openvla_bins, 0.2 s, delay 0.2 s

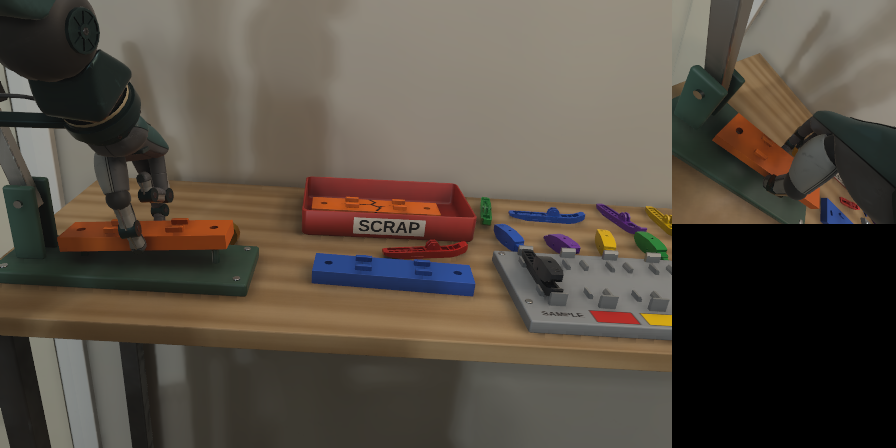R -196 5 584, 8 92 38, 12 -39 91, 23, tips 16 20 124, 14 71 125, 7 45 63. Camera 1080, 5 -91 -40

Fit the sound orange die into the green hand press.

128 129 130 128 128 128 21 128 128 128 128 128 128 128 128 128
